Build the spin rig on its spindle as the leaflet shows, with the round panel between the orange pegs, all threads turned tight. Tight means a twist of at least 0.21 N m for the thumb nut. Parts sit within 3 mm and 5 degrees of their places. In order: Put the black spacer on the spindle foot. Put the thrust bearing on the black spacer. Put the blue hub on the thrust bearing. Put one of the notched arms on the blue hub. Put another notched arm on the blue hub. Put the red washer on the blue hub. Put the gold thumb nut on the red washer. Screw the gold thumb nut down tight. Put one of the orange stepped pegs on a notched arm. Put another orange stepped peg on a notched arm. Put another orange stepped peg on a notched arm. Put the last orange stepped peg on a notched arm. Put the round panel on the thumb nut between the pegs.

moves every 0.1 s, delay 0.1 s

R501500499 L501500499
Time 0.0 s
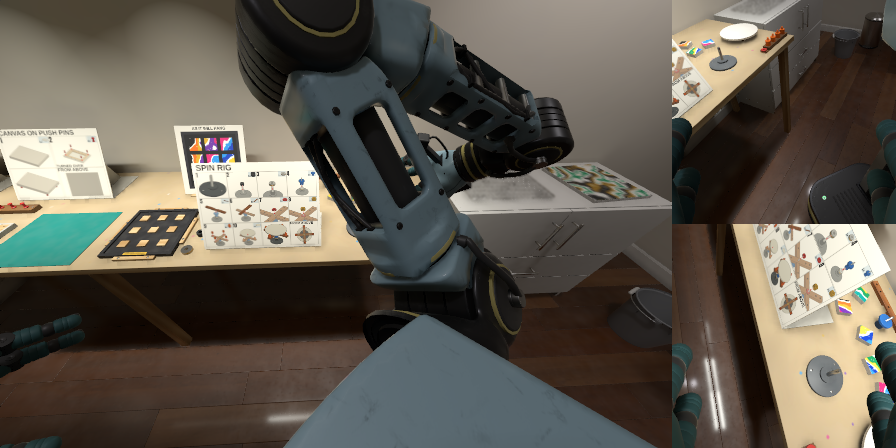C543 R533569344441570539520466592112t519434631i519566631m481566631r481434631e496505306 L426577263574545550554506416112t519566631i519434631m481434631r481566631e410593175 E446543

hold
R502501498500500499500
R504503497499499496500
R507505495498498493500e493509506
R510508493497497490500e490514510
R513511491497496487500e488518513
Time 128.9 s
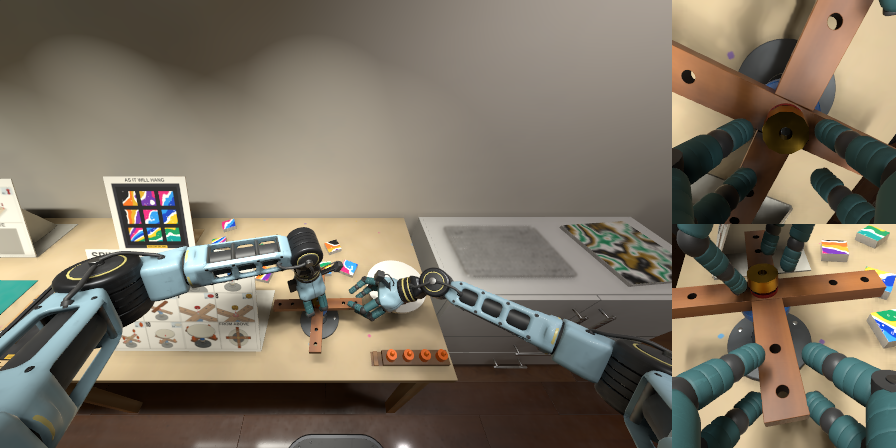C543 R517648327419557510513500599022t519481631i519519631m481520631r481480631e610592267 L486645324500600500554500416038t519527631i519473631m481473631r481526631e418577291 E500543

Rm500467483r500533484 L510500492500425500500
L511500494500425500500
L512500497500425500500
L511500499501425500500
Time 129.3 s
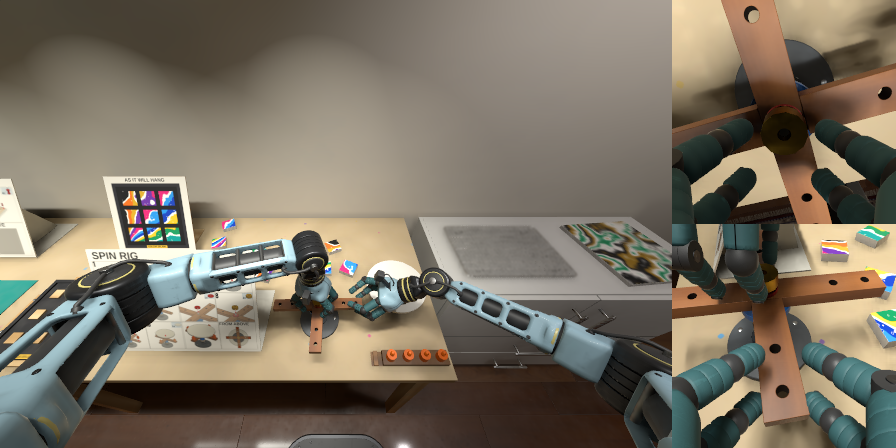C543 R517648327419557510513500599022t519481631i519519631m481520631r481480631e610592267 L490645322500600499600500494038t519527631i519473631m481473631r481527631e421582290 E500543

L511499502501426500500
L510499504501426500500
Rr500534483 L509499506501426500500
Rm500466482 L508499508501425500500
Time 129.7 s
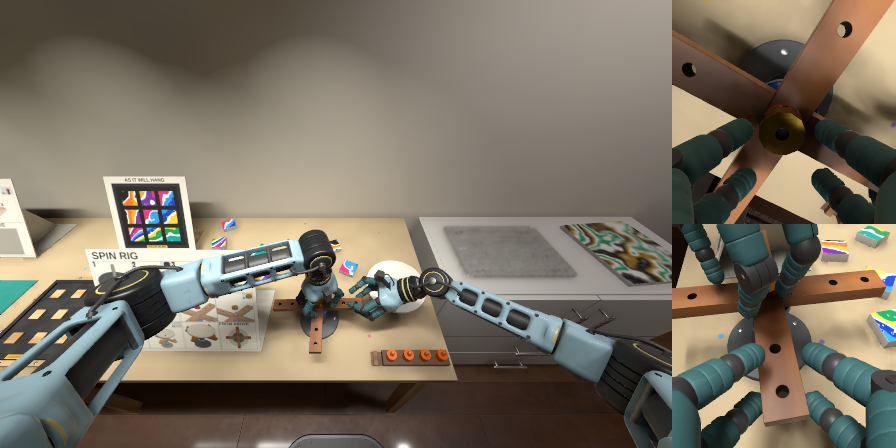C543 R517648327419557510513500599022t519481631i519519631m481520631r481480631e610592267 L493645323500600500572500570038t519527631i519473631m481473631r481527631e425586290 E500543

L505500509501425500500
L503500510501425500500
L500500510500425500500
L498500510501426500500
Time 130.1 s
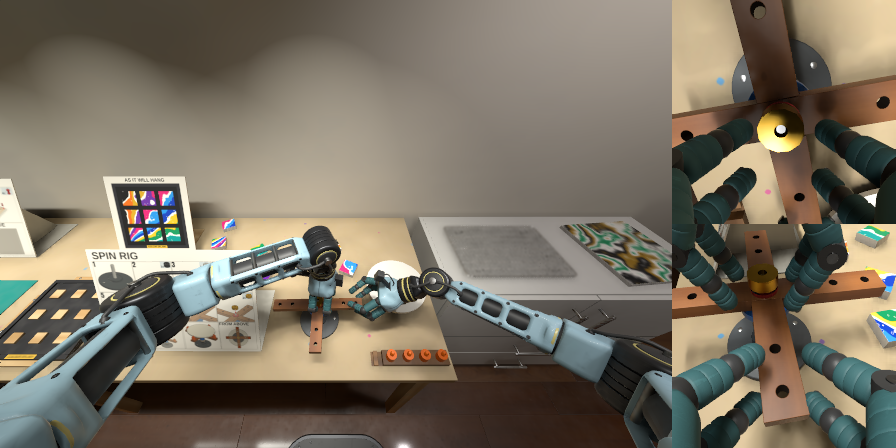C543 R517648327419557510513500599022t519481631i519519631m481520631r481480631e610592267 L495645326500600500506500600038t519527631i519473631m481473631r481527631e427589289 E500543

L496500509501426500500
Rr500535482 L493500509501426500500e506514492
L492500507501425500500
Rm500465481 L490500506500425500500
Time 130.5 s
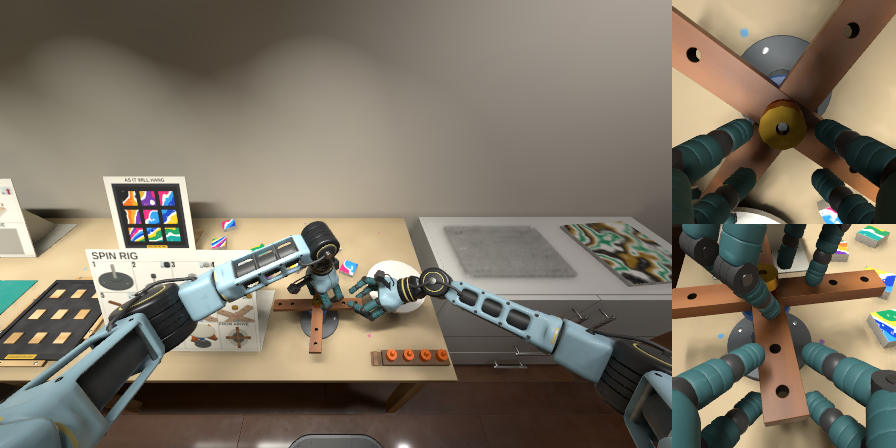C543 R517648327419557510513500599022t519481631i519519631m481520631r481480631e610592267 L493645330500600500424500565038t519527631i519473631m481473631r481527631e430594286 E500543

L489500504500430500500
L490499502501439500500
L492499500501455500500
Rr500536482 L495499499501474500500
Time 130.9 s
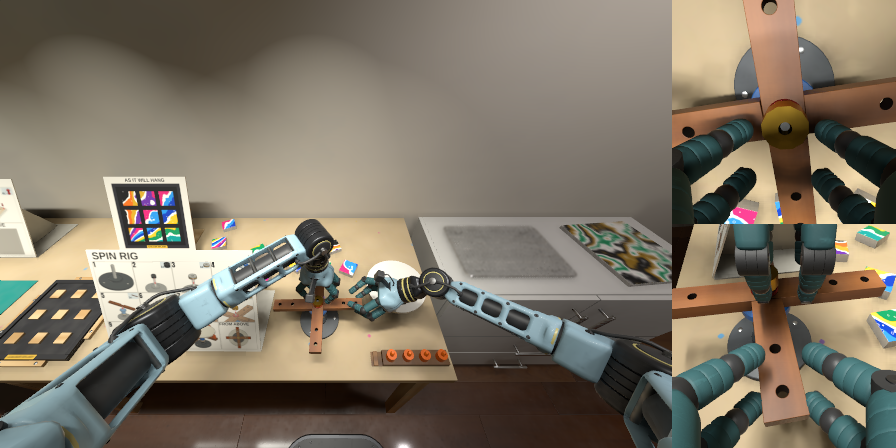C543 R517648327419557510513500599022t519481631i519519631m481520631r481480631e610592267 L490645331500600500400500505038t519527631i519473631m481473631r481527631e430597284 E500543

L497500499500488500500
Rm500464481r500536481
hold
Rm500464480
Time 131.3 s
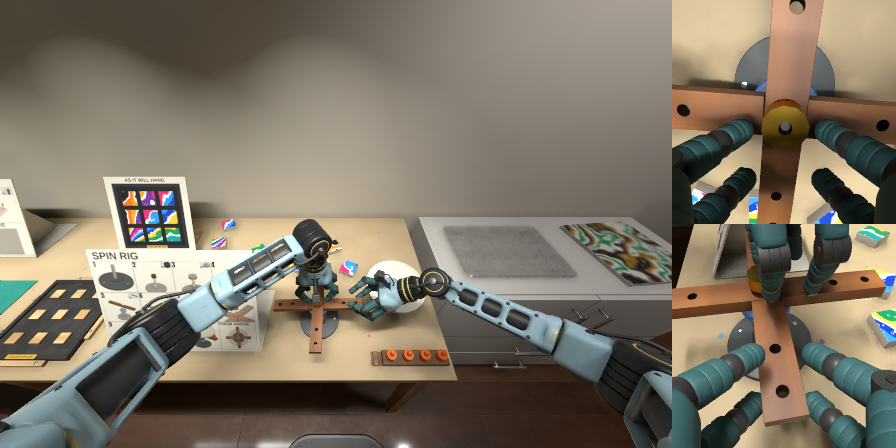C543 R517648327419557510513500599022t519481631i519519631m481520631r481480631e610592267 L489645331500600500401500489038t519527631i519473631m481473631r481527631e430598283 E500543

Lt500495500i500504500m500505500r500495500
hold
Lt500495500i500504500m500505500
Lt500495500i500504500m500505500r500495500
Rr500537481 Lt500499500i500504500m500505500
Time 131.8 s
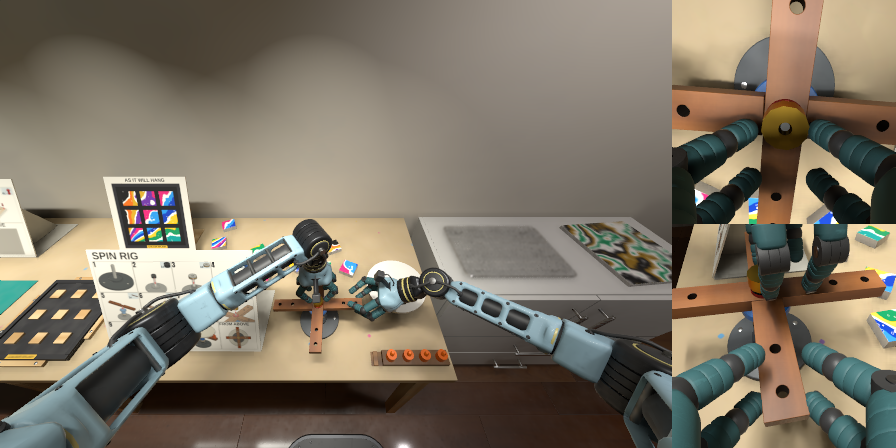C543 R517648327419557510513500599022t519481631i519519631m481520631r481480631e610592267 L489645331500600500401500489029t519522631i519477631m481478631r481522631e430598283 E500543

Rm500463480 L500501499t500501500i500504500r500496500
L500502499500502500500t500495498i500506498m500506498r500494498
Rr500537480 L502502498500514500500t500484495i500519493m500518492r500482493
L504502498500529500500t500477490i500529486m500529485r500472485
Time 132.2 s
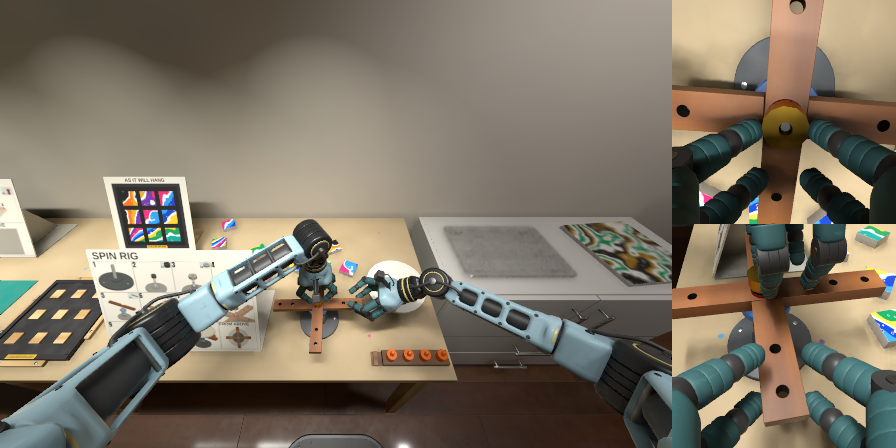C543 R517648327419557510513500599022t519481631i519519631m481520631r481480631e610592267 L489645331500600500401500489027t519522631i519479631m481483631r481518631e430598283 E500543

Rm500463479 L507501497500547500500t500477490i500531485m500525486r500475486
L509501496500561500500t500481492i500528487m500513493r500487493
L509500494500569500500t500484494i500525489m500510495r500490495
L509500492500572499500t500485495i500523490m500508496r500492496
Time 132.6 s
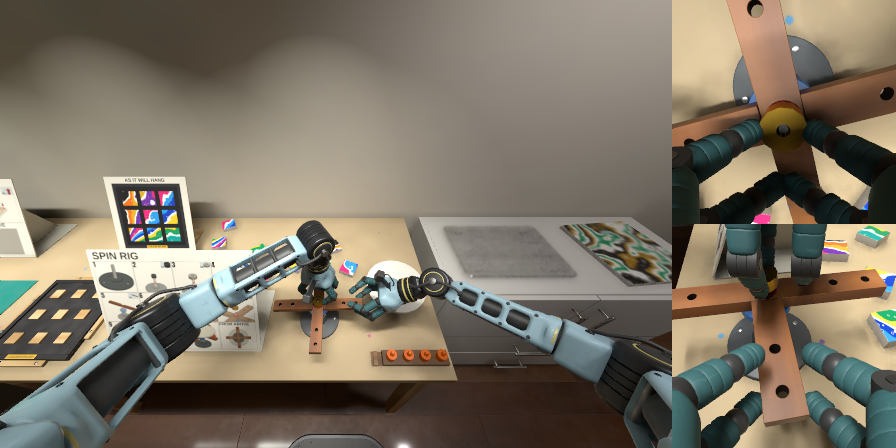C543 R517648327419557510513500599022t519481631i519519631m481520631r481480631e610592267 L491646330500600500405500532023t519519630i519480630m481495626r481506626e430596285 E500543

L507500490500574499500t500486496i500522492m500507497r500493497
L505501489500574500500t500487495i500520492m500506497r500494497
L502501488500575500500t500487496i500519493m500505498r500495498
L500501488500575500500t500488496i500518493m500504498r500496498
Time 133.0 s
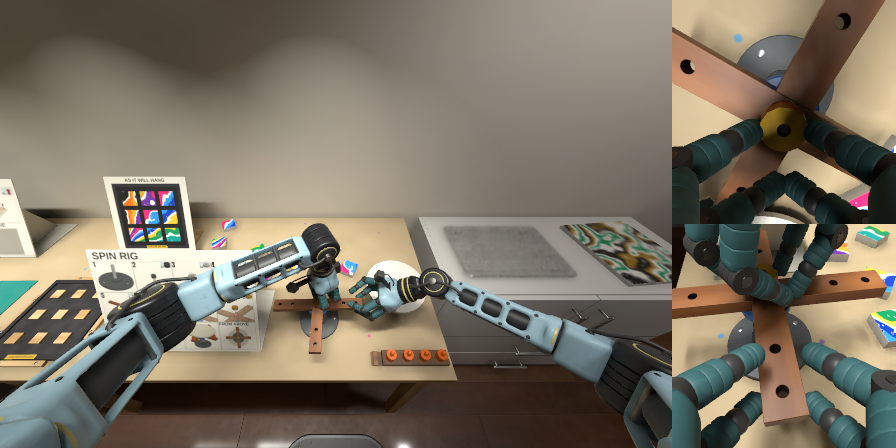C543 R517648327419557510513500599022t519481631i519519631m481520631r481480631e610592267 L494646328500600500458500591023t519519630i519480630m481495626r481507626e429592288 E500543

L497501488499574500500t500489497i500517494m500503499
L495501488499574500500r500497499
L492501490500574500500t500490497i500516494m500502499e489491502
L491501491500575500500i500516495m500502499r500498499
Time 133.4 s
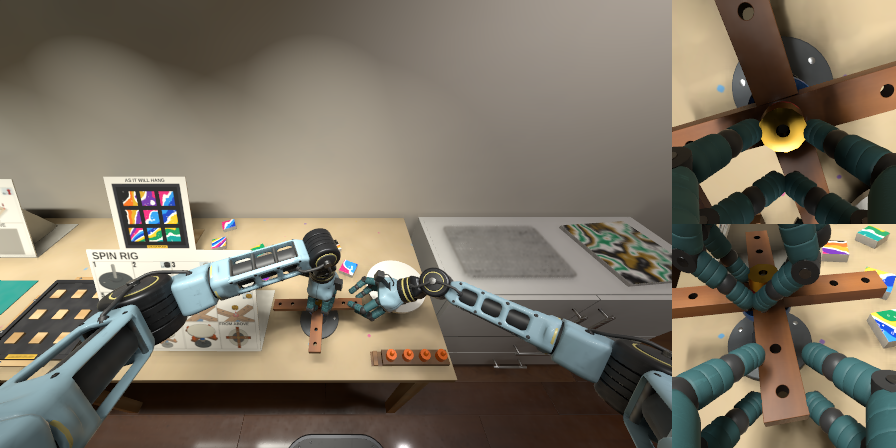C543 R517648327419557510513500599022t519481631i519519631m481520631r481480631e610592267 L494646324500600500548500588024t519519630i519479630m481494627r481507627e425587290 E500543

L489501493500575500500t500491497i500515495m500501499r500499499
L488501495499575500500i500514495
Rr500537479 L487501498499575500500t500492498r500499500
L487501501499574500500i500515495
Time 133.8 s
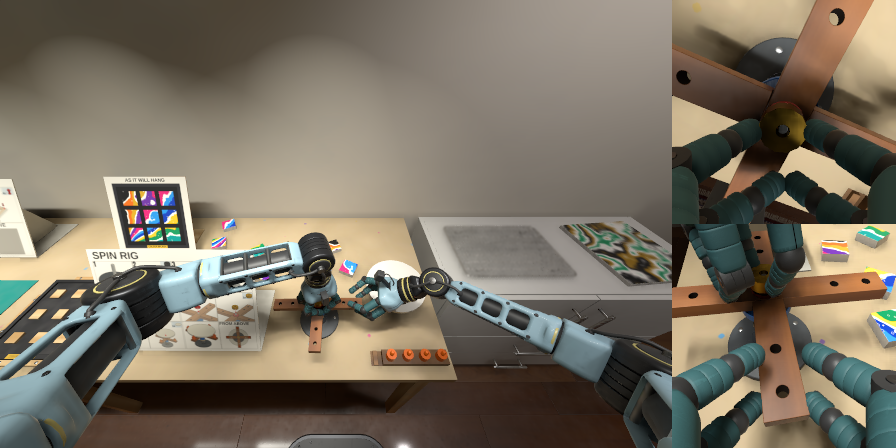C543 R517648327419557510513500599022t519481631i519519631m481520631r481480631e610592268 L492646322500600501594500533024t519519630i519479630m481494627r481508627e422584290 E500543

L487501503499574500500t500490497i500517494m500503499r500497499
L488501505499574500500
L490501508500575500500t500490497
L491501510500575500500i500516495m500502499
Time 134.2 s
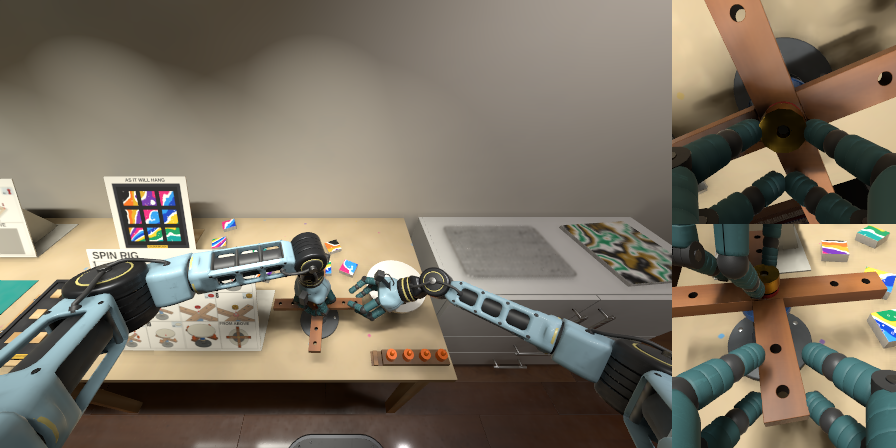C543 R517648327419557510513500599022t519481631i519519631m481520631r481480631e610592268 L487646322500600500583500444024t519519630i519479630m481494626r481507627e419578291 E500543

L493501511500575500500
L496501512499574500500
L499501512500574500500
L501501512500573500500
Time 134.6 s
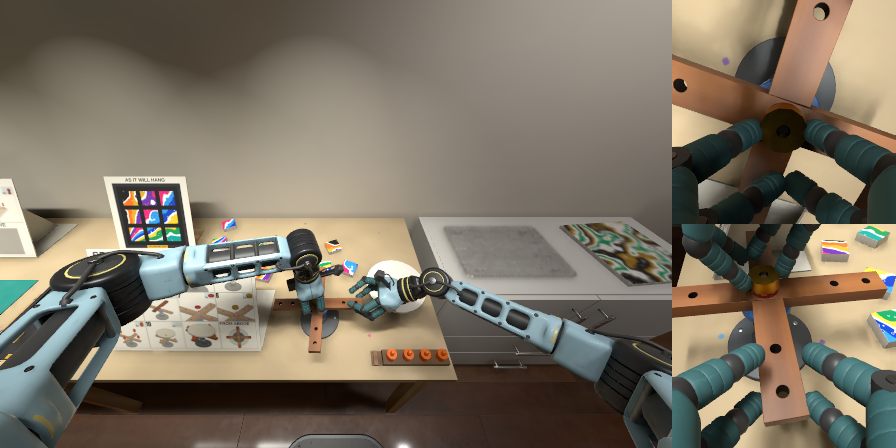C543 R517648327419557510513500599022t519481631i519519631m481520631r481480631e610592268 L485646325500600500524500403024t519519631i519479630m481494627r481507627e418576292 E500543

L503501511500565500500t500491497i500515495m500501499r500498499
L503500508500554501500
L503501505500536501500
Lt500490497i501516495m500503499r500497499
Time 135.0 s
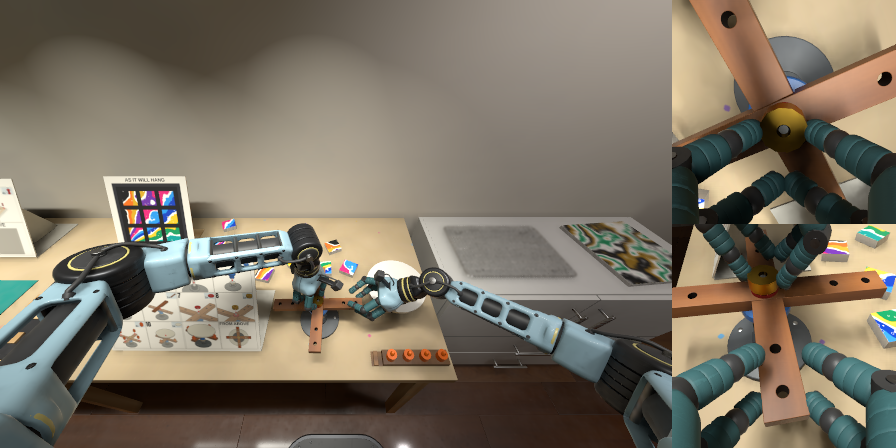C543 R517648327419557510513500599022t519481631i519519631m481520631r481480631e610592267 L486646329500600499447500415024t519519630i519479630m481493626r481507627e421573293 E500543

Lt500489496i501517494m500504498r500496498
L500500500501502500500
hold
Li501519493m500505498r500495498
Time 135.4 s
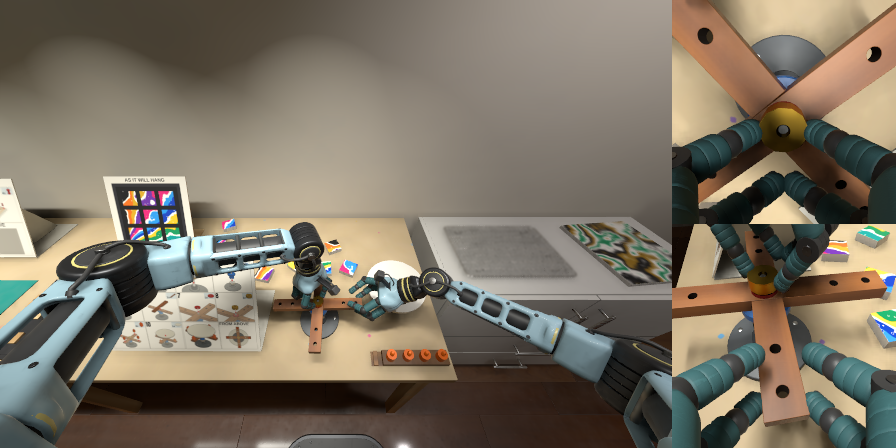C543 R517648327419557510513500599022t519481631i519519631m481520631r481480631e610592267 L486646329500600499438500422024t519519630i519479630m481494626r481507627e421573294 E500543

Lt499488497
Lt500494498i500510497m500503499r500497499
L500498500t501500500i500499500m500499500r500501500
Lt500502500i500498500m500498500r500502500
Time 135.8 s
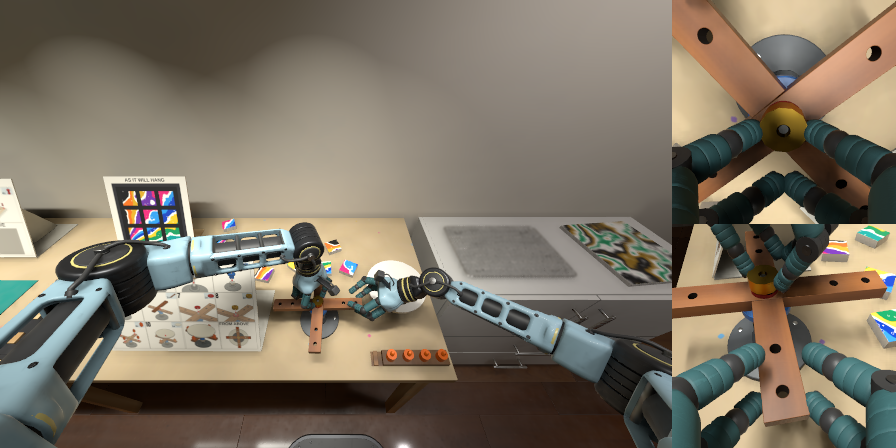C543 R517648327419557510513500599022t519481631i519519631m481520631r481480631e610592267 L486646329500600500437500422024t519519630i519479630m481494626r481507627e421573293 E500543

Lt500504500i500496500m500496500r500504500
L500498498500492500500t499507500i500493500m500488502r500512502
L499499496500479500500t500507500i500495500m500485503r500514503
L497499493500462500500t500503500i500498500m500486503r500513503
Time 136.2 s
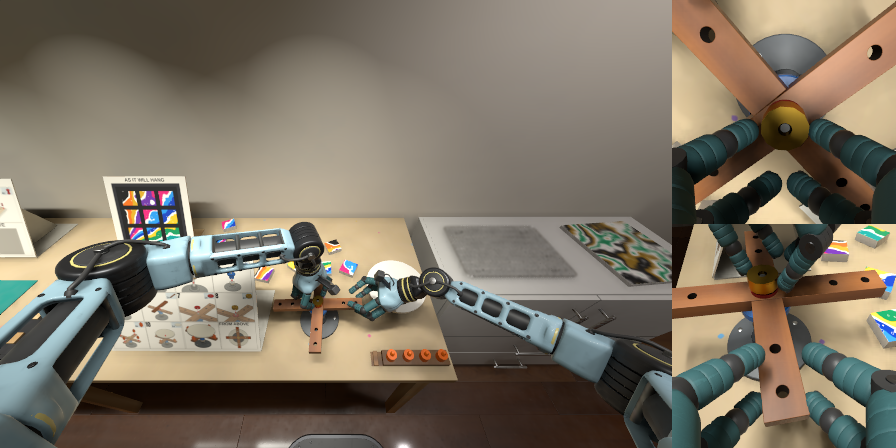C543 R517648327419557510513500599022t519481631i519519631m481520631r481480631e610592267 L486645329500600500439500421033t519524631i519475630m481489627r481512627e421572293 E500543

L496499490501446500500i500500501m500490503r500509503
L497500489501434500500m500494502r500506502
L499500488501429500500
L502500488500426499500
